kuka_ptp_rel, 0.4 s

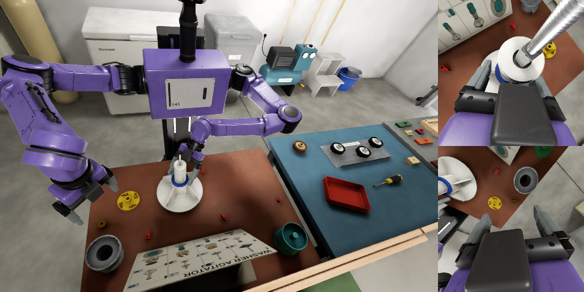R joints 131 50 59 84 -26 -117 23, 540 -321 312, 0 0 -100, 70 -71 0, 94. L joints 87 26 81 127 -117 -74 89, 404 -85 143, 48 -49 -73, -71 -70 0, 81. Torso joints 662. Base. Camera 816 -153 829, -59 29 -75, 28 95 15

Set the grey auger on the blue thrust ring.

R: PTP_REL {A1 -6.34, A2 0.55, A3 -0.50, A4 1.26, A5 -7.96, A6 9.20, A7 -4.49}
R: GRIP(27.6)
L: PTP_REL {A1 4.13, A2 8.02, A3 0.76, A4 11.09, A5 4.93, A6 -3.22, A7 1.60}
